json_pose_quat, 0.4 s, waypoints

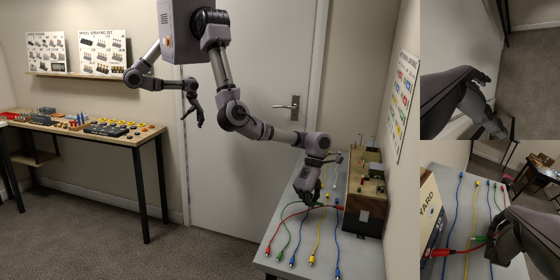R 274 -568 45, 24 -8 -97, -93 -30 -21, 0, tips 15 37 108, 21 52 110, 5 45 63, -12 43 57, -28 40 52. L 90 281 137, -49 3 -87, -87 2 49, 96, tips 15 12 123, 26 -105 124, 5 -106 125, -16 -106 122, -40 -102 103. Base. Camera -380 -1298 646, 32 88 -35, 93 -35 -3
{"right": {"position": [0.274, -0.568, 0.045], "rotation": [0.040, -0.798, 0.588, -0.122], "gripper": 0.000, "thumb": [0.015, 0.037, 0.108], "index": [0.021, 0.052, 0.110], "middle": [0.005, 0.045, 0.063], "ring": [-0.012, 0.043, 0.057], "little": [-0.028, 0.040, 0.052]}, "left": {"position": [0.090, 0.281, 0.137], "rotation": [0.168, 0.676, -0.693, -0.187], "gripper": 0.096, "thumb": [0.015, 0.012, 0.123], "index": [0.026, -0.105, 0.124], "middle": [0.005, -0.106, 0.125], "ring": [-0.016, -0.106, 0.122], "little": [-0.040, -0.102, 0.103]}, "base": [0.000, 0.000, 0.000]}

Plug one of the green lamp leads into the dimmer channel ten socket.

{"right": {"position": [0.284, -0.602, 0.035], "rotation": [0.042, -0.803, 0.582, -0.122], "thumb": [0.016, 0.042, 0.106], "index": [0.020, 0.047, 0.106], "middle": [0.005, 0.045, 0.064]}, "left": {"position": [0.091, 0.280, 0.137], "rotation": [0.163, 0.675, -0.696, -0.182]}}
